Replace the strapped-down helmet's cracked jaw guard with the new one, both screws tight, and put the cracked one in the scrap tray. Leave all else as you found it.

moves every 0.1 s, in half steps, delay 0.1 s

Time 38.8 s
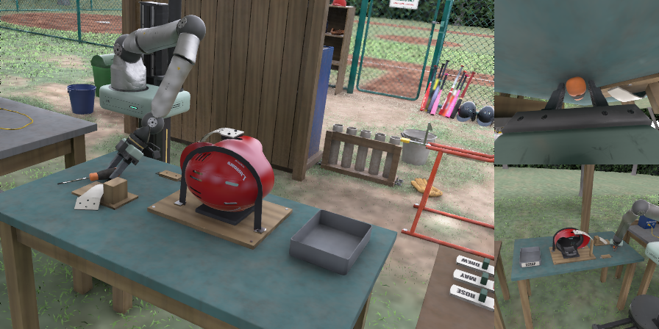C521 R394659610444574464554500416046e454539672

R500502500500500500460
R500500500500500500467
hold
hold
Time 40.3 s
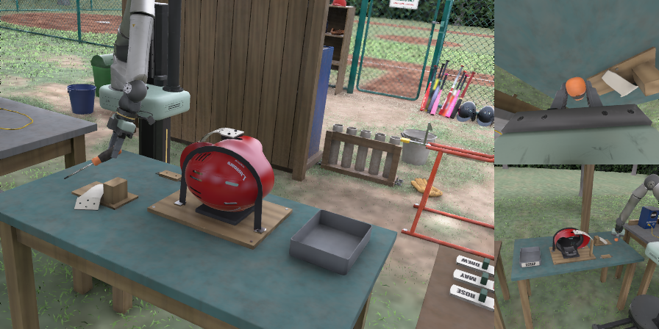C521 R396638612473595483553500415032e408503665

R497436497525498459500e370476512
R495440496526498457500
R494448493528500457500
R492454493529500456500
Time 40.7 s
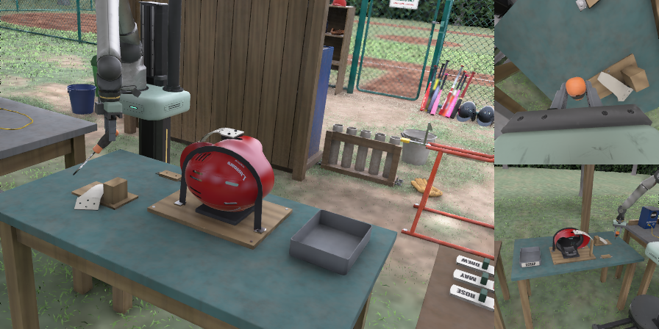C521 R395624612503600502553500415032e379496667

R492464493527500455500
R488472493527500455500
R487480490527500455500
R485486490526500457500
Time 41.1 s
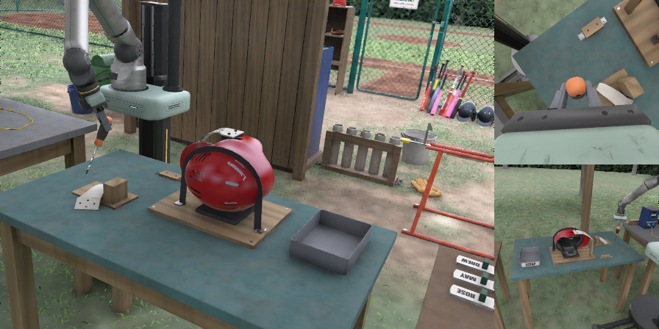C521 R393616610535591522553500415032e360503665

R485494490528500457500
R485502490528500457500
R484510491524500462500
R488516493518500471500
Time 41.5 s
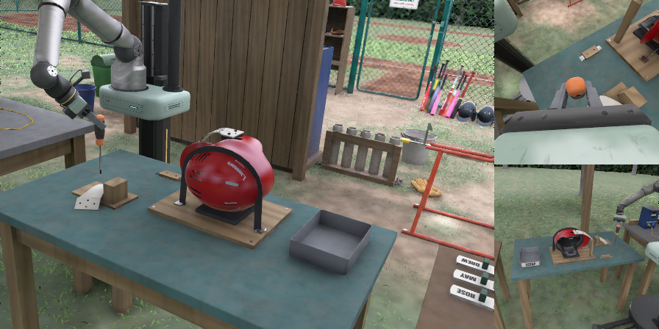C521 R390614608561569539553500415032e346519657

R493520495512500481500
R496520498
R500514500
hold
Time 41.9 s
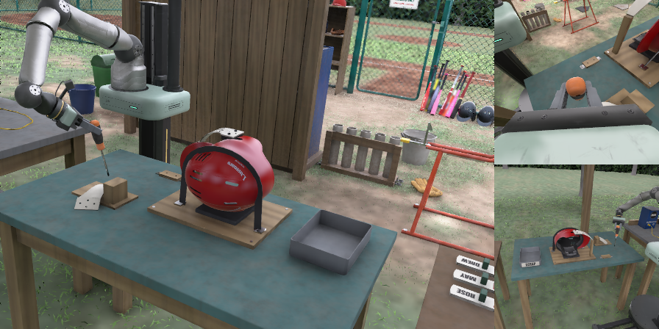C521 R388618607571554545553500415032e340532653

R500502500
hold
R500500500500500500505
R500502500499500502500
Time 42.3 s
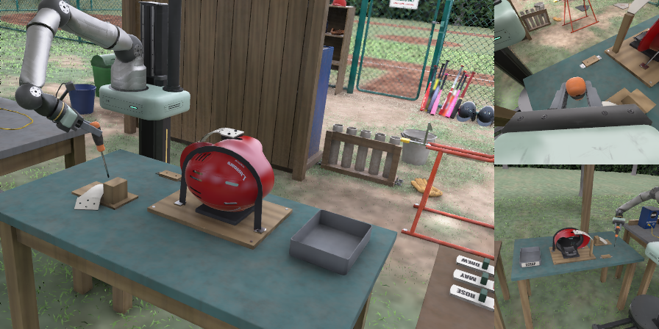C521 R388619607571555545553500415032e341532653

R500508500496500505500
R500510500490500513500
R500510500484500524500
R500510500481500531500
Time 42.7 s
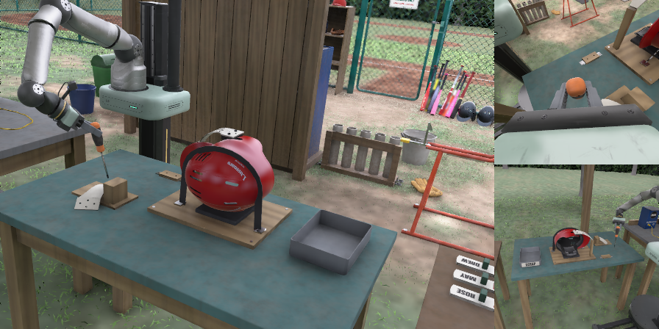C521 R388620607567561542553500415033e342530653

R500510500479500535500
R498510499479500535500
R500508500478500534500
R500508500478500532500
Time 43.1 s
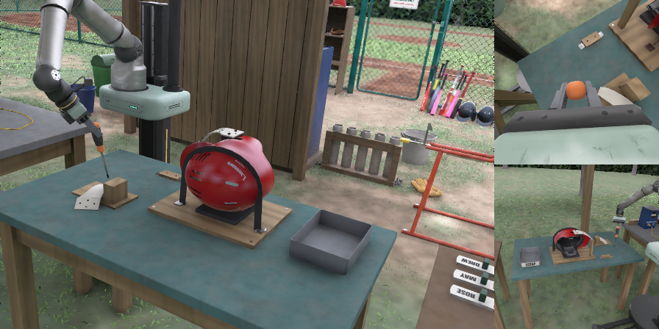C521 R388621606549581531554500416032e349517657

R499506502480500533500
R498508499480500533500
R498508499480500533500
R498506499484500528500
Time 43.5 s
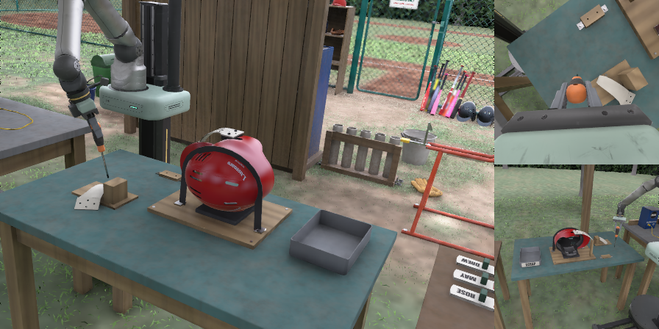C521 R388621606528594517553499416032e360506662

R498504499490500520500
R498504499494500510500
hold
hold
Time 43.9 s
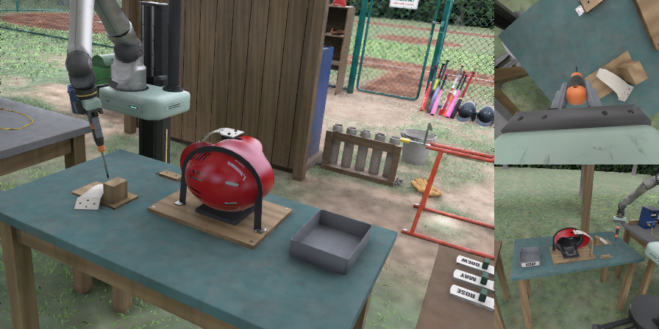C521 R387621606517598510553499416032e367501664

R500474500501500503505
R499444502e501474529
R502424501
R500424500
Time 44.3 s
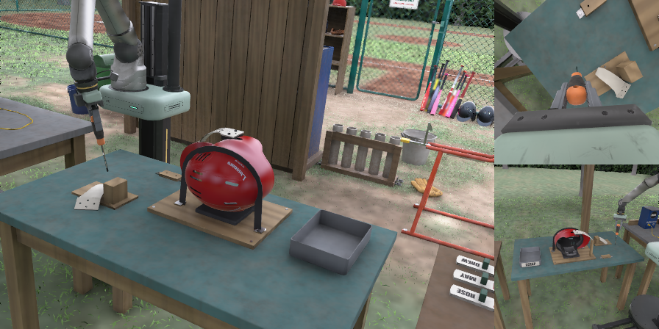C521 R387614606516598510554500416031e368498667

R500440500
R500460500
R501482498
hold
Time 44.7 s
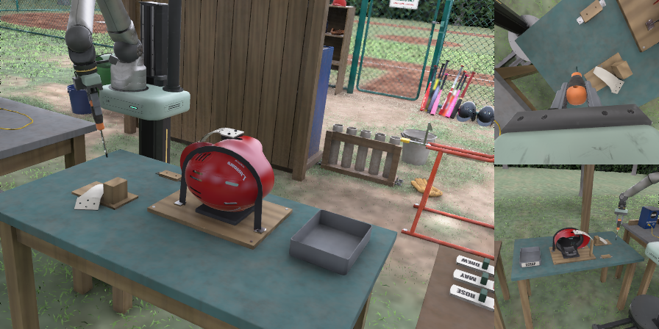C521 R387602606516598510553500415031e369493674

hold
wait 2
B500502500
B500509500
B500523500
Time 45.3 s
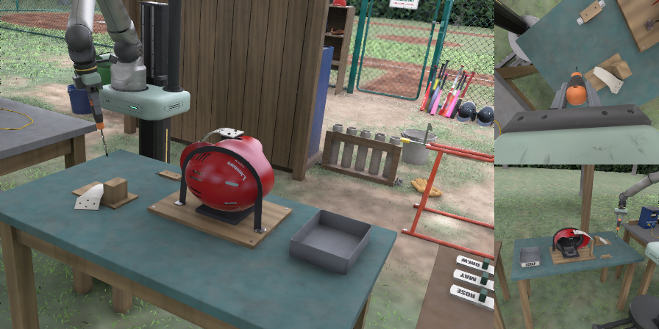C521 R387602606516598510553500415031e369493674

B500538499
B499549499
B499554499
B500552499
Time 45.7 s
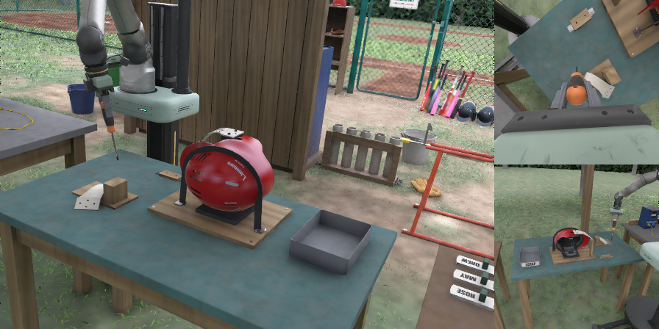C521 R400602599516598510553500415031e382493667

B500544499
B500531500
B500515500
hold
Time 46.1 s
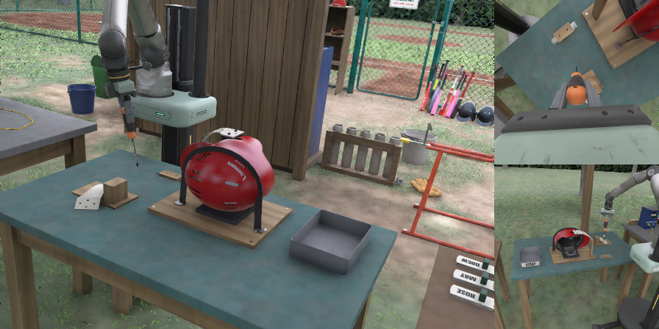C521 R417602589516598510553500415031e399493657

hold
hold
hold
hold
